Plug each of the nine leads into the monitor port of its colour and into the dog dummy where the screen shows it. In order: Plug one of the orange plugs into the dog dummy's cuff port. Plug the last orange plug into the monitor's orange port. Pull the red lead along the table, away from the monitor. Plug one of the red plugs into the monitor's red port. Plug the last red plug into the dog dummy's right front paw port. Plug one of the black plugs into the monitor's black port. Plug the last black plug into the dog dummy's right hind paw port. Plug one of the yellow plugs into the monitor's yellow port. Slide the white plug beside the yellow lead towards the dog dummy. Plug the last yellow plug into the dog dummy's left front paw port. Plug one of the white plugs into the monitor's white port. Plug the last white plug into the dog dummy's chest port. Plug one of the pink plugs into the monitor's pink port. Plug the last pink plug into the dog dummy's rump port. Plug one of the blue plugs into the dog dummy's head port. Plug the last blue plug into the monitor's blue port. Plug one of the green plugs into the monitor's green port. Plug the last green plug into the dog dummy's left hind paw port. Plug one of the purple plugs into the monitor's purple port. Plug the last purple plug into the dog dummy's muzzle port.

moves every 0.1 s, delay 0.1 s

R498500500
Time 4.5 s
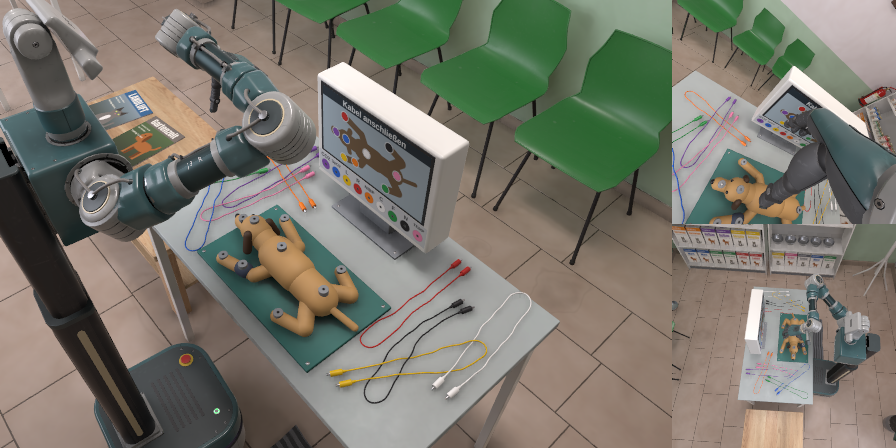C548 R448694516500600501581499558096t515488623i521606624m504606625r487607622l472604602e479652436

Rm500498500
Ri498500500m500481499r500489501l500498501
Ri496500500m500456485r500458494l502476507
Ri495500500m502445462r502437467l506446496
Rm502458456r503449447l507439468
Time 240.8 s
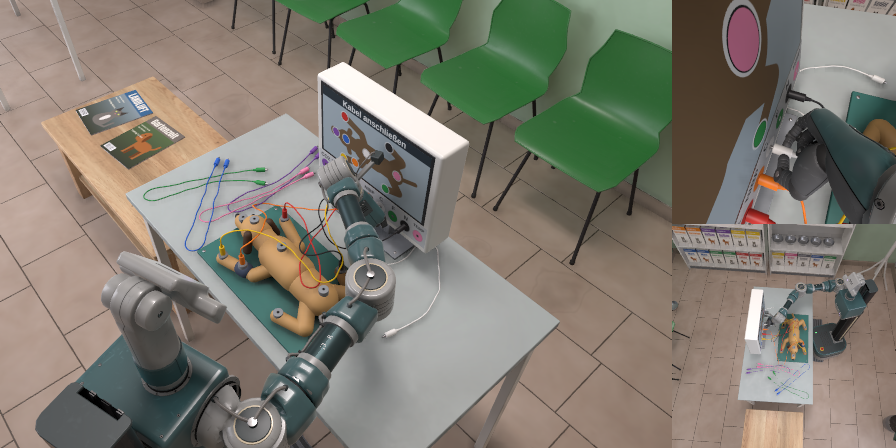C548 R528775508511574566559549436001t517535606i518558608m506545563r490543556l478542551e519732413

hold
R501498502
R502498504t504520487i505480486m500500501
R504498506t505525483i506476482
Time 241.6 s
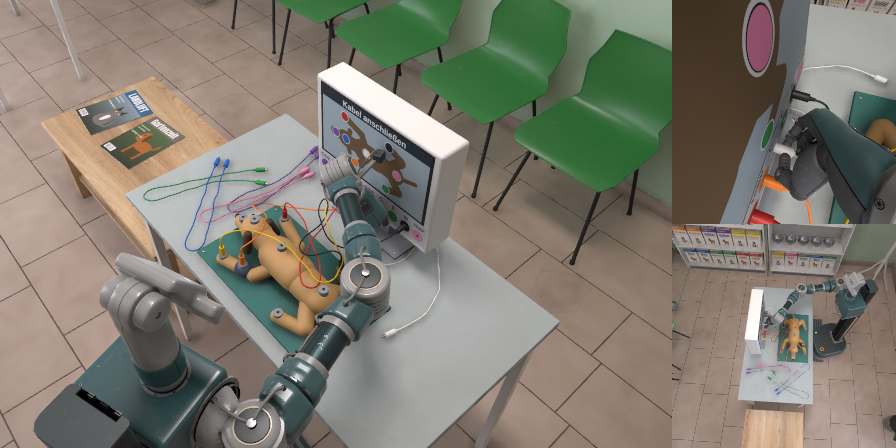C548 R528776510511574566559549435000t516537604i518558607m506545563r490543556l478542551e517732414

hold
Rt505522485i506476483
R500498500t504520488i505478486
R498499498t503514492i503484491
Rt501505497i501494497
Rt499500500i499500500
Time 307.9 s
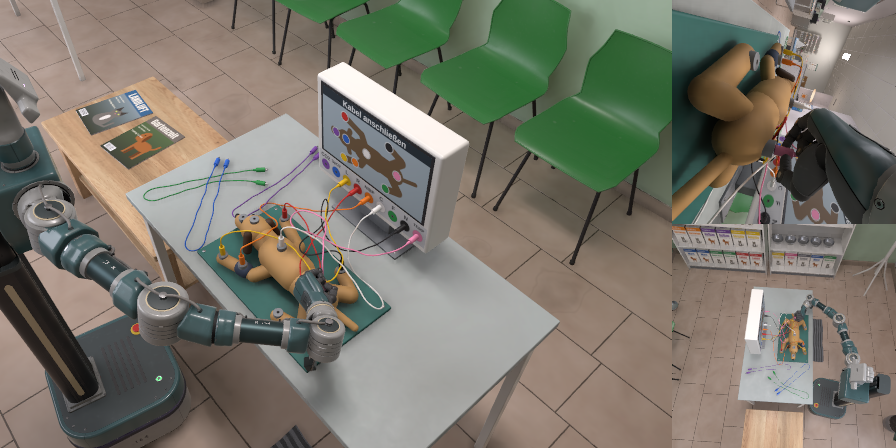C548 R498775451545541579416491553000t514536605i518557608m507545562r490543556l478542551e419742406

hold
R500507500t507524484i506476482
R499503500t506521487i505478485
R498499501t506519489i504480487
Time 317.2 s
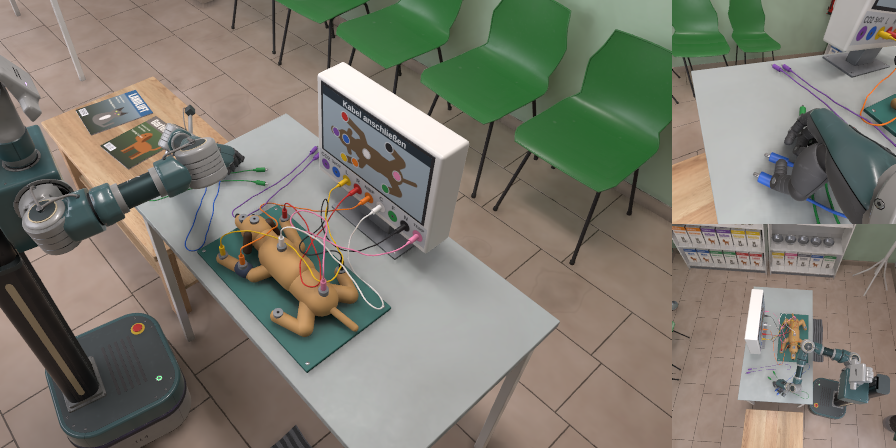C548 R420802584505588546599500489013t517527606i517567608m506543574r490540566l479539560e425726497

R503503499
R508502499
R510502499
R510502499
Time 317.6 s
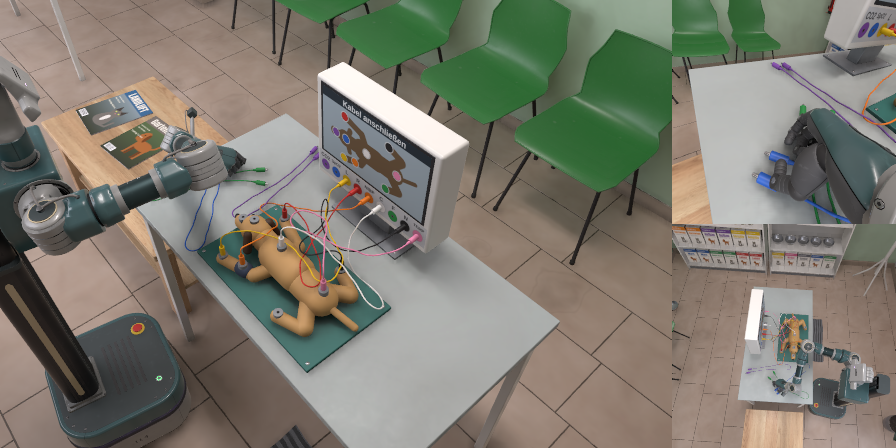C548 R422803584505588547599500489013t518527606i517567608m506543574r490540566l479539560e426727496

R504503499
R498505500
R495507501
R496508501
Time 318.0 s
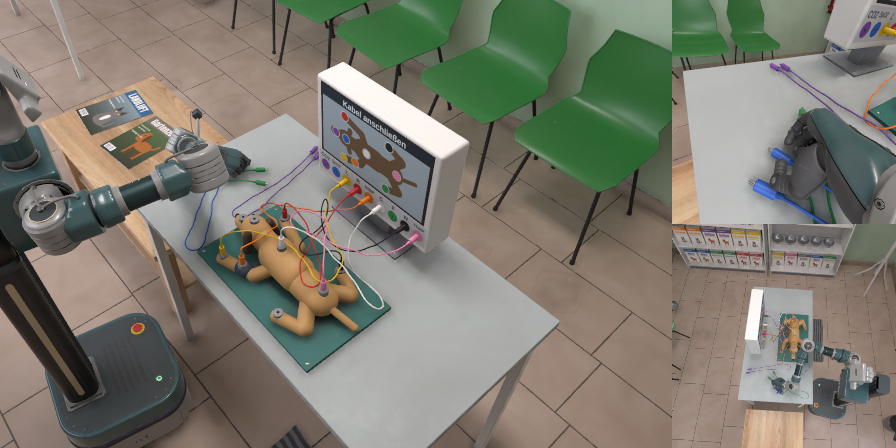C548 R424804583505588547599500489012t518528606i517567608m506543574r490540566l479539560e426728496

R499504500
hold
hold
Rt500504501i501495501
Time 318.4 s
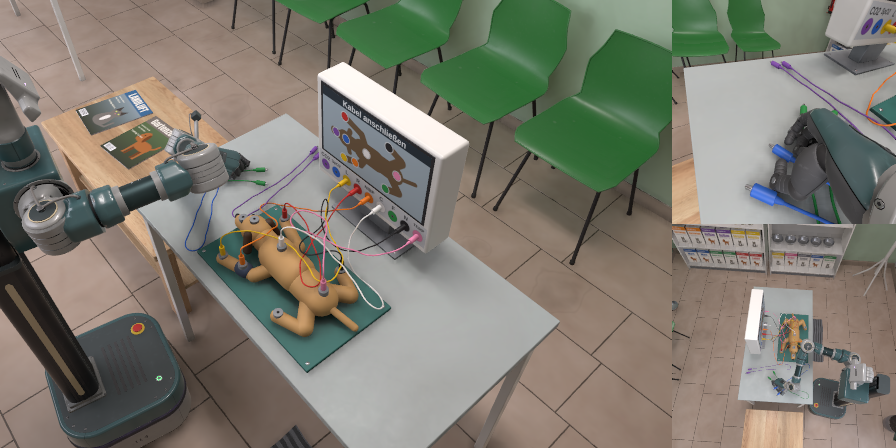C548 R424805584505588547599500489012t518528606i517566607m506543574r490540566l479539560e426728496

hold
Ri500495500
Rt499503500i500495500
Ri500495500
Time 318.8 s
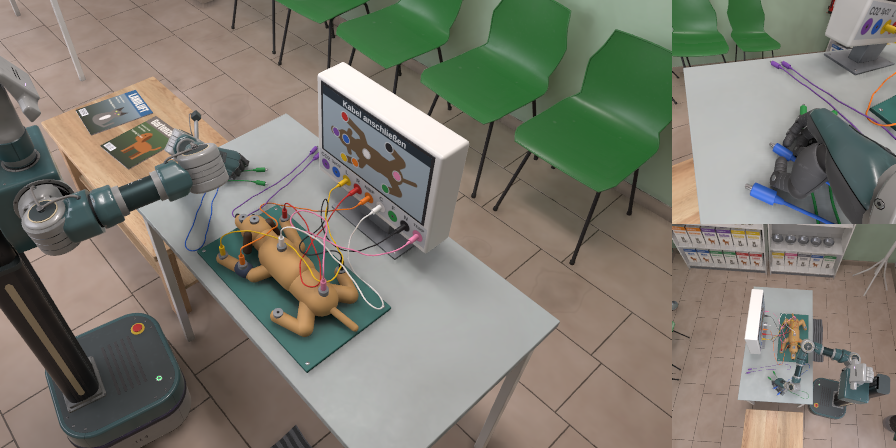C548 R424805584505588547599500489007t518531606i518562608m506543574r490540566l479539560e426728496

Rt499502500i500495500
Rt499500499i500498499
Rt500506497i501494497m500500498r500500498l500501498
Rt501512494i502490493m500500497r500500497l501500497
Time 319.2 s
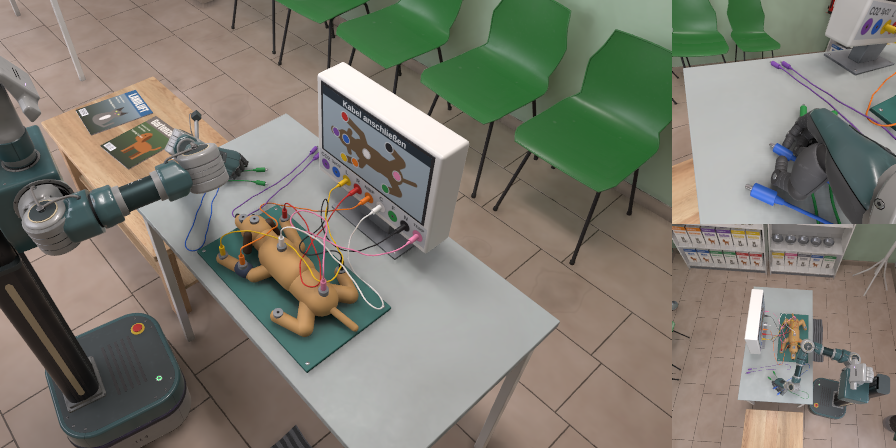C548 R424805584505588547599500489004t518532606i518558608m506543574r490540566l479539560e426728496

Rt501513494i502489493m500500497
Rt501513494i503487493m500500497r500500497l501500497
Rm500500497r500500497
Rm500500497l500500498
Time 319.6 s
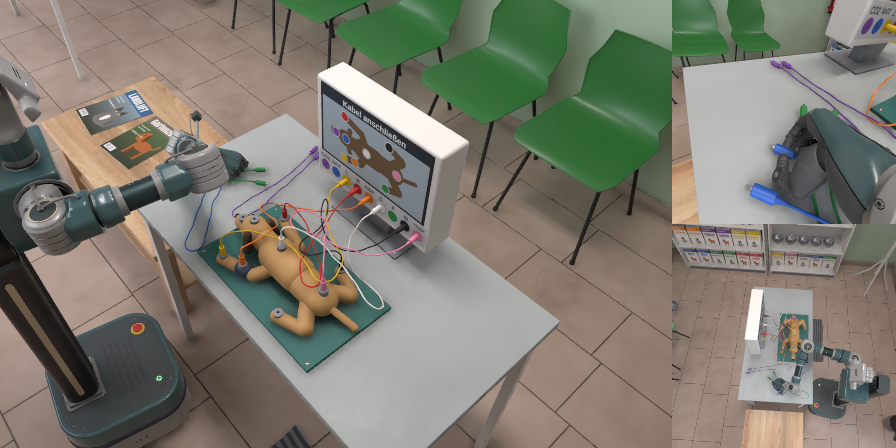C548 R424805584505588547599500489001t518535604i519558606m506543570r490540562l479539556e426728496

Rm500500497r500500497l500500498
hold
R498499500m500500497r500501497l500501498
R498494500
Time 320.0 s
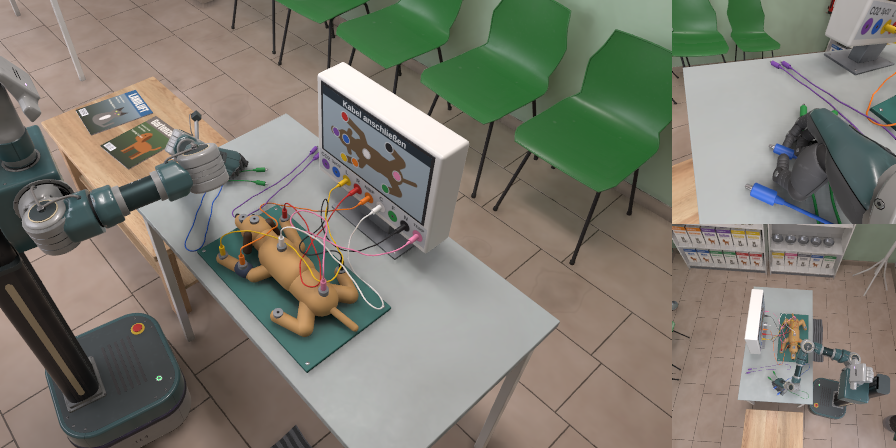C548 R424805584505588547599500489001t518535605i518558607m506543567r490540560l479539554e426728496

R499487499
R500480498500499500500t501508496i502490495m500501498r500501498l500501498
R501469496495498500500t500504498i501494497
R502455494489495501500
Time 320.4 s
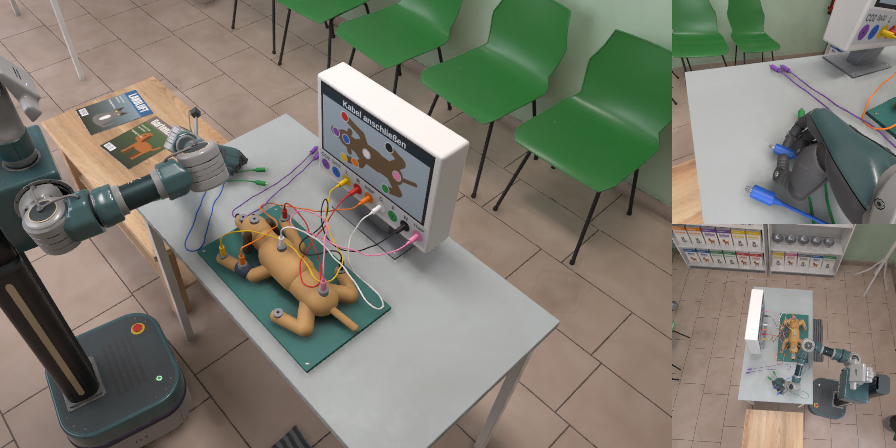C548 R424800583505589546600500490001t518535605i518558607m506544564r490541557l479541552e426723494

R504446492484493501500t501505498i502493496m500501499r499502499l500501499
R504444490482493502500t501504498l500501500
R504445488481493501500
R505447485481493500500
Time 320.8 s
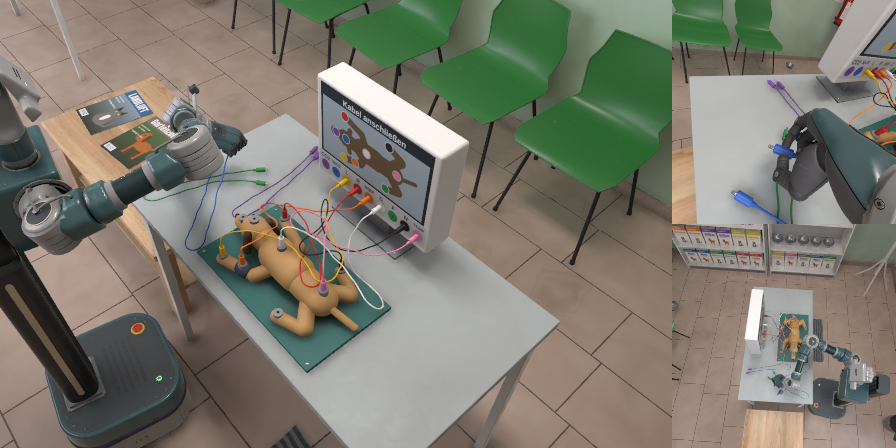C548 R425778578500597525600501499002t518535605i520558608m506545562r490543556l478542551e424707490

R508451478481492500500
R510457470482492500500
R513465462482493499500
R514473457482493498500
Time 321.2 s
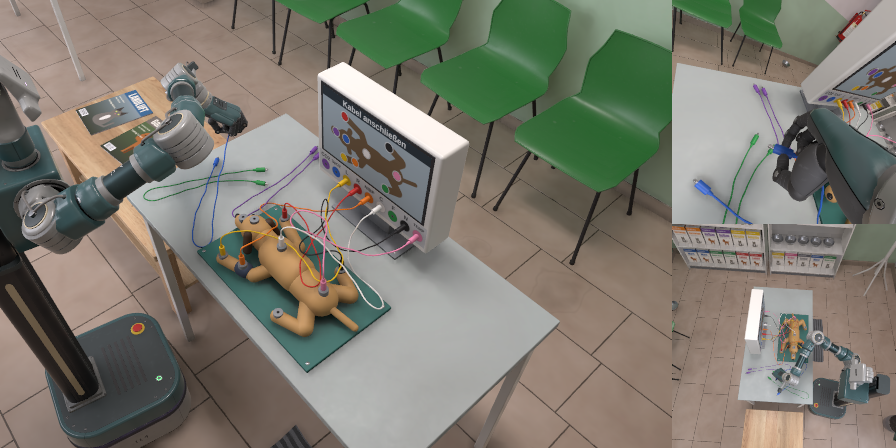C548 R429759567499600500600501510002t518535605i520558608m506545562r490543556l478542551e422696482

R514480454481492498500t501506498i500492496
R515486452481492498500t501504498i500493496
R515492451482493497500e500490472
R515496450482493496500i501493497e500492472
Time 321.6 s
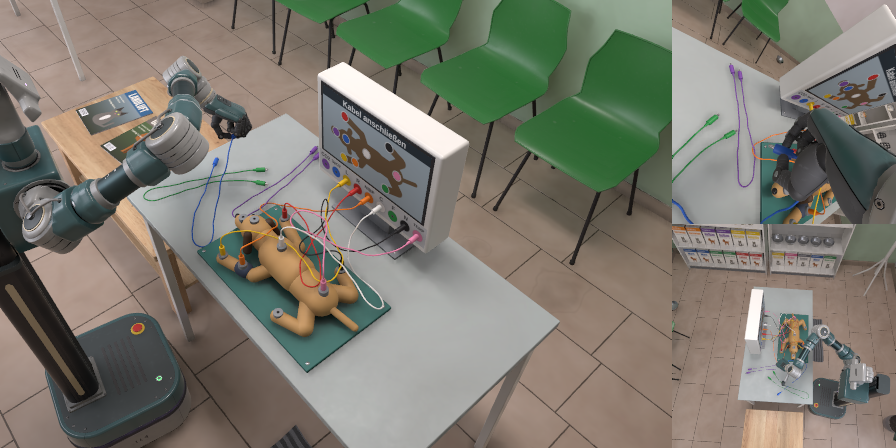C548 R436751546504596474598502520002t518534605i518558608m506545562r490543556l478542551e422691470

R515498450482493496500e500494471
R515500450482492496500
R515502450482492495500
R514503449482493495500
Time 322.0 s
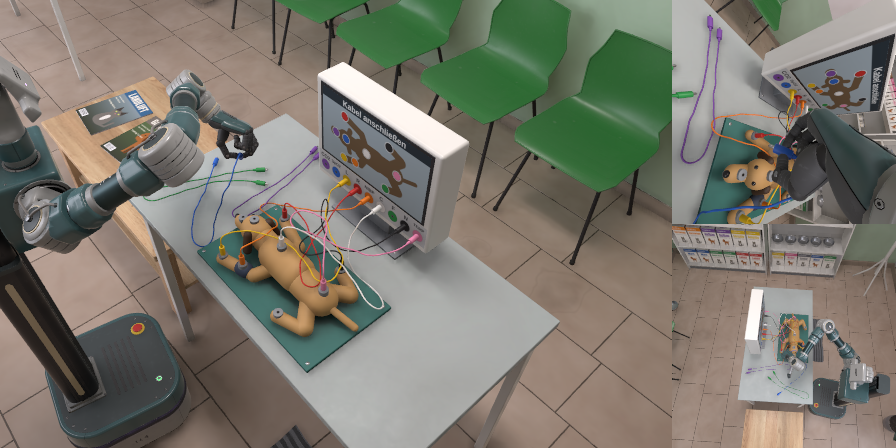C548 R443751527512588454596502529002t518534605i518558608m506545562r490543556l478542551e422690461

R514505449482493494500
R514507450483493494500
R511514458484493494500
R507525472485494494500
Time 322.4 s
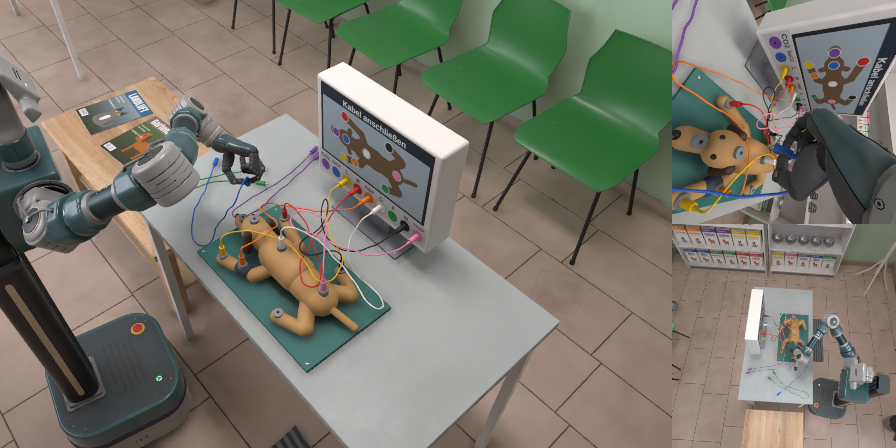C548 R450752505524573436592503538002t518534605i518558608m506545562r490543556l478542551e422690448

R503531487488495495500
R500529496492496496500e506507515
R498519499496498498500e504505511
R497508500498499499500
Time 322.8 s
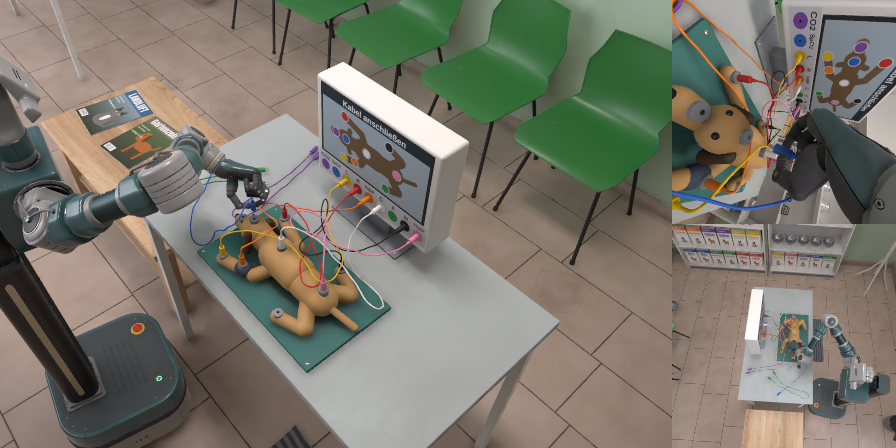C548 R453763497534559427590503544002t518534605i518558608m506545562r490543556l478542551e424693449

hold
hold
hold
R499503504495500499500
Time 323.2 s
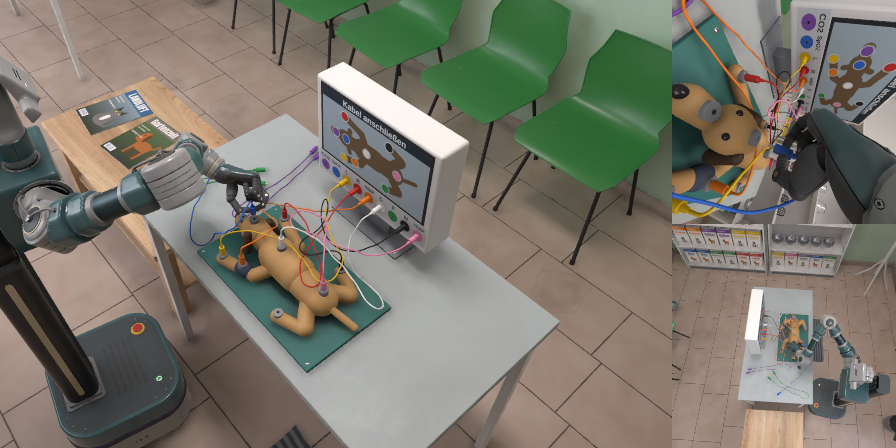C548 R453765497535557426589503545002t518534605i518558608m506545562r490543556l478542551e425694451

R498507507490500498500
R497509508490500498500
R498507505494500498500
R498506501
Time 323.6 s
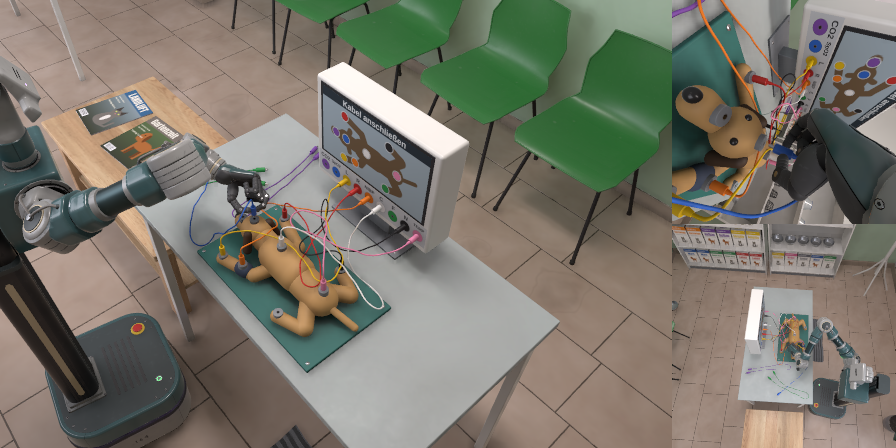C548 R452768499536548420589506545002t518534605i518558608m506545562r490543556l478542551e425695458

R498505499
R498505500
R498505501499500500500
R498504501
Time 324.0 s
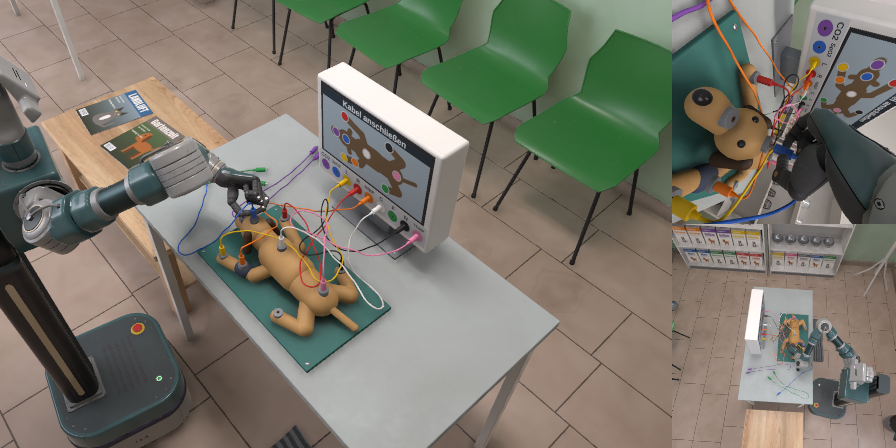C548 R452770499537547419589506544002t518534605i518558608m506545562r490543556l478542551e426696461

Rt500505498i502491495
Rt500507497i502490494
Rt501508497i503488493
Rt502511495i503486491
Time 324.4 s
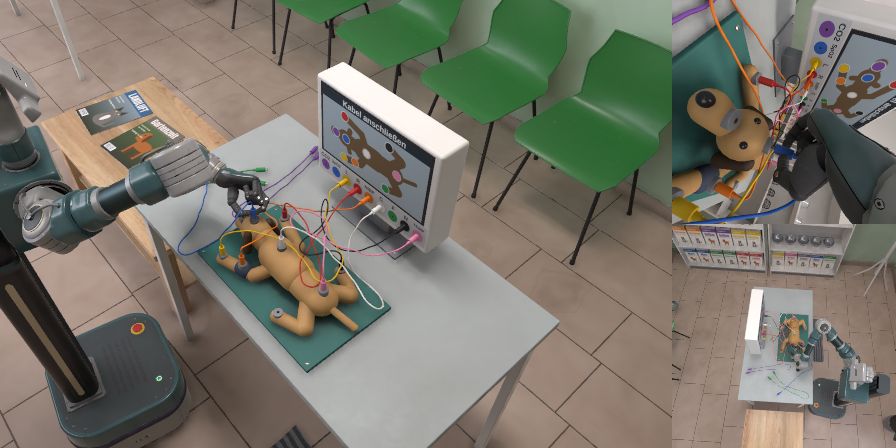C548 R452770499537546419589506544002t517535605i518558608m506545562r490543556l478542551e426697462

R498503499t503519490i503479485m500500501r500500501
R496505499t504523485i501475478
R496506499t505523485
R497508498t506525485i506474479r500500499
